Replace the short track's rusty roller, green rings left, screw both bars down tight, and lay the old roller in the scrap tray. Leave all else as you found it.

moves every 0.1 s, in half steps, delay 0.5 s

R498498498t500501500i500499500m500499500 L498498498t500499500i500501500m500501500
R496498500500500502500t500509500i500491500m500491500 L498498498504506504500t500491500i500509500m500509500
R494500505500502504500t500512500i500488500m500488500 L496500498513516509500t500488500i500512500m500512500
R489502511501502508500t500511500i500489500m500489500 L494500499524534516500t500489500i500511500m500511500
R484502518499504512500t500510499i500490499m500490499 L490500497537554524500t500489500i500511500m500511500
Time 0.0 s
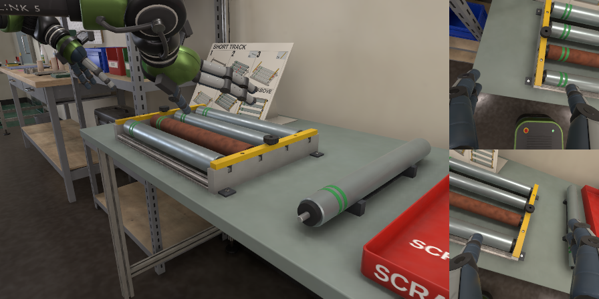C520 R497528391555562556582473449126t500425646i512574647m488574647e402475318 L410530484540584537570497429126t500575645i512426647m488426647e332476401

R476504523500506516500t500511500i500489500m500489500 L486500499548570533500t500489500i500511500m500511500
R471506527500508520500t500511500i500489500m500489500 L482500500554584539500t500489500i500511500m500511500
R467506532498508522500t500512500i500488500m500488500 L480500500557592542500t500489500i500511500m500511500
R463506532498508524500t500511500i500489500m500489500 L476500502557598546500t500489500i500511500m500511500
R461508532496508524500t500511500i500489500m500489500 L474502503555600549500t500489500i500511500m500511500
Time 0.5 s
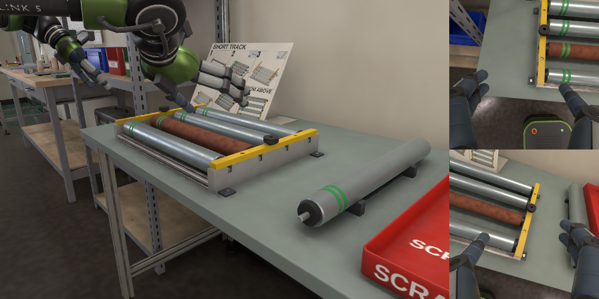C520 R496528393553564555582476448104t500439646i512560647m488560647e402475318 L409530484540583540559510420105t500562646i512440647m488440647e333476402

R459508532497510526500t500511500i500488500m500488500 L472502505553600549500t500489500i500511500m500511500
R457508533495510527500t500511500i500489500m500489500 L468502505551602549500t500489500i500512500m500512500
R455508533495510527500t500510498i500492499m500492499 L467504507549602551500t500495499i500504499m500504499
R453508531494510525500t500503500i500497500m500497500 L463506508548602553500t500483496i500514498m500514498
R453508531494510525500t500509498i500493499m500493499 L459508510544602556500t500495499i500503499m500503499
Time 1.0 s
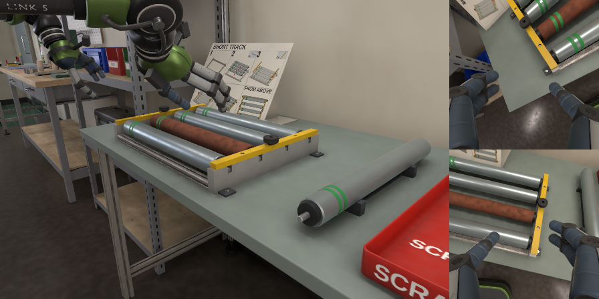C520 R490529398547571552582486444073t500454646i512544647m488544647e403475318 L406531485543578545503548413074t500546646i512455647m488455647e333476403

R453506529493512525500t500519495i500484497m500484497 L455508513542600560500t500484497i500513498m500513498
R453506527493512525500t500499500i500500501m500500501 L451508515541600562500t500505502i500497501m500497501
R454506525492512523500t500493502i500505501m500505501 L449508517539600564500
R454506523492510521500 L448508517537598567500t500509502
R458504518492510519500i500504500m500504500 L448506519535594567500
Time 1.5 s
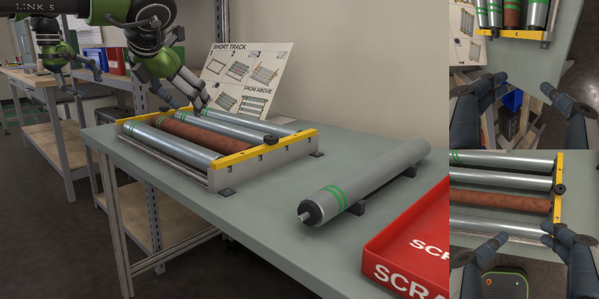C520 R481532404537581546579498439049t500467645i512533646m488533646e405475318 L400532486546579541434561456043t500530644i512469646m488469646e333476402

R459504516494510517500 L452502519533588565500
R467502513495508515500 L457500516528574557500
R475502511495506511500 L467498513521558546500
R483500506497504508500 L479498510515538533500
R490500503
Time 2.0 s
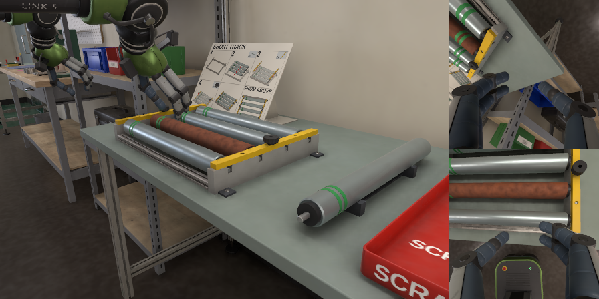C520 R472533410527588538574506433046t500468645i512531647m488531647e406476318 L390534490536587533408528527046t500532646i512469647m488469647e332476400

hold
hold
L498498498
hold
hold
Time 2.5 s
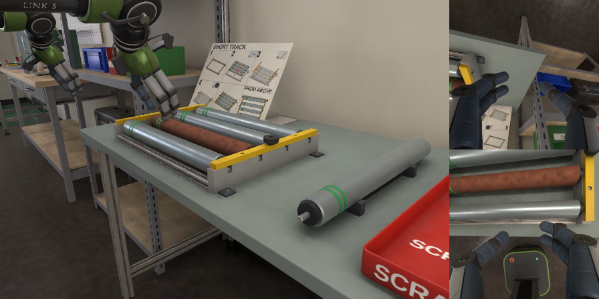C520 R466534412522592534569510429048t500467646i512532647m488532647e407476319 L383534493520592534425492566047t500533646i512468647m488468647e329476397

hold
hold
R498498496 L498498496
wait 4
B501499500
B507495497
B518488494
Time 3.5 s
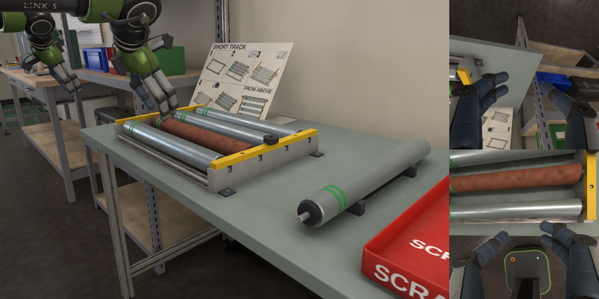C520 R466534412521592534569510429048t500467646i512532647m488532647e407476319 L382534493519592535427489567047t500533646i512468647m488468647e328476396

B530480490
B539473486
B546468483
R510504501 B550465483
B550465483
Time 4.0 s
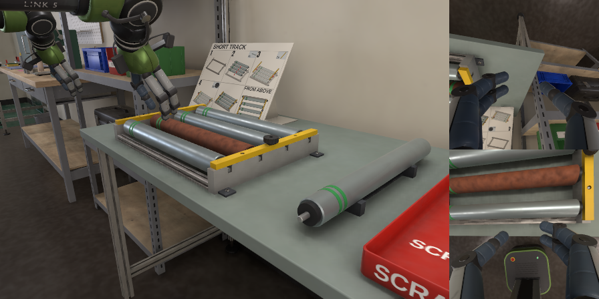C520 R468533411522592534569510428048t500467646i512532647m488532647e408476319 L384534493520592535427490568047t500533646i512468647m488468647e330476396

L496498498 B545468484
B539473486
B530479489
B519487493
hold
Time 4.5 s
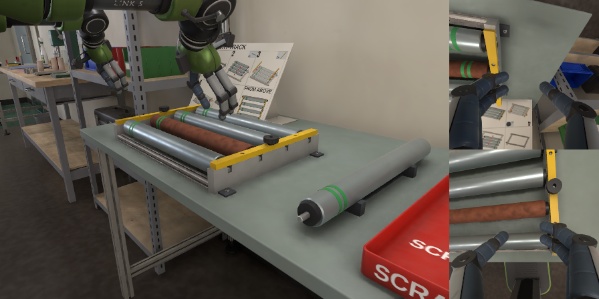C520 R500534411523592532565510425048t500467646i512532647m488532647e432476321 L422534496521592534431489571047t500533646i512468647m488468647e358476402

hold
hold
hold
hold
hold
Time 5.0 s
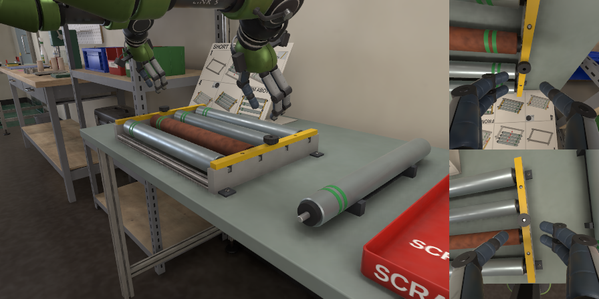C520 R523534408524592532562511422048t500467646i512532647m488532647e453476321 L448534497522592533434489574047t500533646i512468647m488468647e383476406

hold
hold
hold
hold
hold
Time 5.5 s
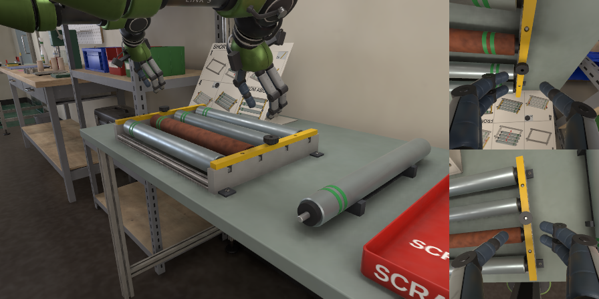C520 R521534408524592531562510422048t500467646i512532647m488532647e453476322 L446534497523592533434490574047t500533646i512468647m488468647e383476407

hold
hold
R504504504499522512500t500501500i500499500m500499500 L504504504497522512500t500499500i500501500m500501500
R509508509496548524500 L509508509494548525500
R514514515494576537500 L512512517492576537500
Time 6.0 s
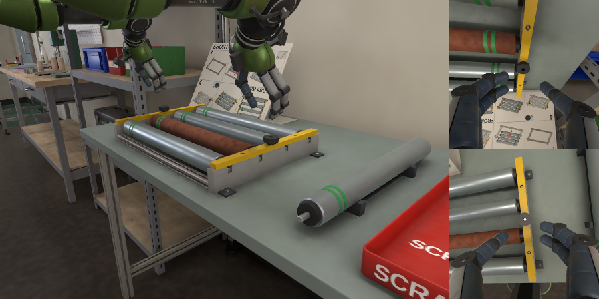C520 R521534408524592531562510422048t500467646i512532647m488532647e453476321 L446534497523592533434489574047t500533646i512468647m488468647e383476406

R518518520490594543500 L516516522488594543500
R520524522487606546500 L519524526484606544500
R521530524482612542500 L519530528480612540500
R519544524481608534500 L517544526479608534500
R517554524481596526500 L515556525481596526500
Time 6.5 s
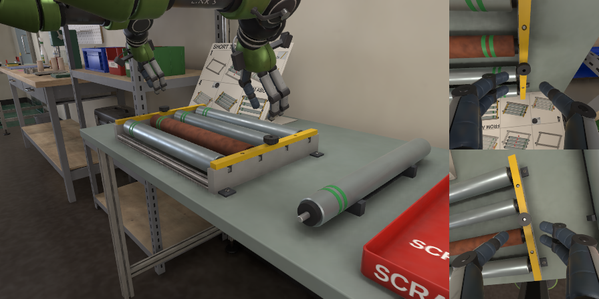C520 R522535409521594527549513414047t500468646i512531647m488531647e454476322 L447535498520594528446487583046t500532646i512469647m488469647e384476407

R512556517488566517500 L510556517486568516500
R505548510493538509500 L503548510
R500538502 L500538502
R498528498t500505500i500496500m500496500 L498528498t500496500i500504500m500504500
R498520496t500511500i500489500m500489500 L498518496t500489500i500511500m500511500
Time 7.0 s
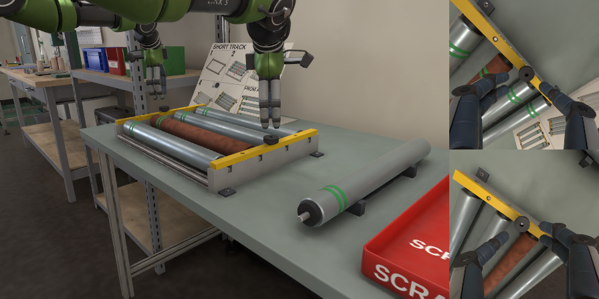C520 R526542413505600505478506403046t500468646i512531647m488531647e461476329 L451542502505600506517494598046t500532646i512469647m488469647e390475414

Rt500509498i500493499m500493499 L500512498t500491498i500507499m500507499
R500506498t500503500i500498500m500498500 Lt500498500i500502500m500502500
Rt500503499i500498499m500498499 Lt500497500i500502500m500502500
Rt500516495i500488497m500488497 Lt500484495i500512497m500512497
Rt500528487i500478492m500477492 Lt500472487i500522492m500522492
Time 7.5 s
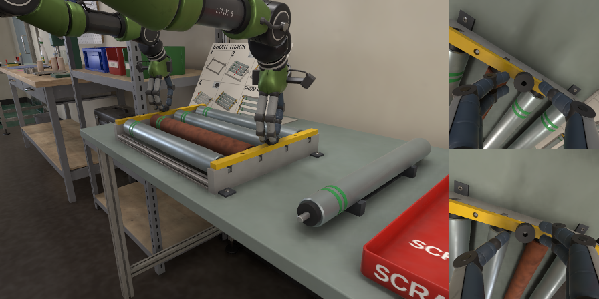C520 R527550414500600500456500410042t500470646i512530647m488530647e465475334 L452550504501600500539500592042t500530646i512471647m488471647e394475420

Rt500532483i500475490m500473489 L498498496t500468483i500525490m500525490
Rt500530484i500478491 Lt500471485i500523490m500521491
R498498496500494500500t500529486i500480492 L496496496500494500500t500472487i500523491m500522492
R496498496500464500500t500528486m500474490 L496496496500466502500m500521492
R496498496500430500500 L496496496500432502500
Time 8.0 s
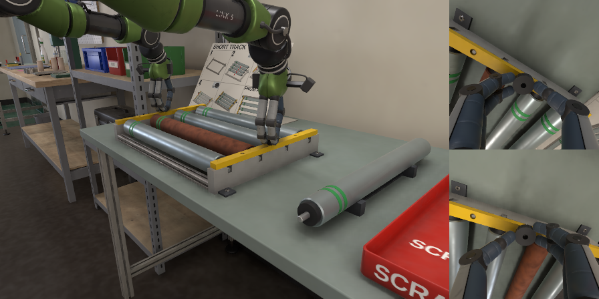C520 R527552415500600500456500410025t500479644i512520645m488523646e465475335 L452552504501600500539500592026t500522645i512479646m488479646e394475421

R496498496500400500500t500527487i500481493 L496496496500400502500t500473487
R496498496502374500500m500475491 L496496496502372500500
R495498494502354502500i500482493 L496496496502354502500t500473488i500521492m500520492
R495498494502342502500m500476491 L496496496504342502500
R495498494502336504500 L498496496502336504500
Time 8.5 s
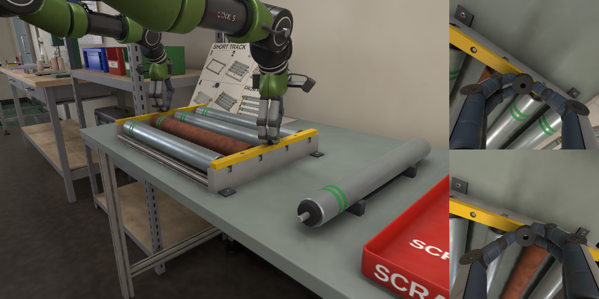C520 R527552415500600499464499407023t500480644i512518645m488522646e466475335 L452552504500600499531501595024t500521644i512479646m488480646e395474421

R497498494502336504500t500527488i500484494m500478492 L498496496502336504500
R497498492500336504500 L498496496500336504500
R499498492500336504500 L498496496500336504500
R501498492498336504500 L500496496498334504500t500474488
R501498492496336504500t500526488i500485494m500479492 L500496496498334504500m500519493
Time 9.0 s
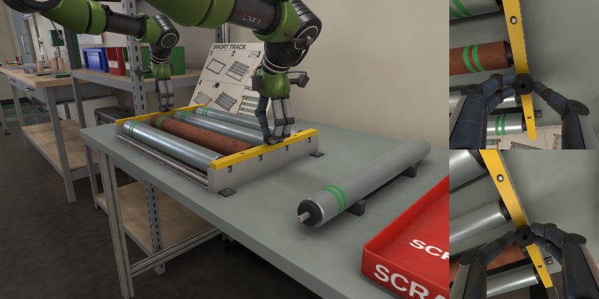C520 R527552415502600498550498413023t500479644i512518645m488521646e474473341 L451552504502600499446502584024t500521644i512480646m488480646e402472427

R503498492496336502500t500526489 L500496496498336504500
R503498492496336502500 L500496496498336502500
R505498491496336502500t500525489 L500496496496336502500
R505498493496336500500 L502496498496336500500
R507496493496336500500 L502496498496336500500
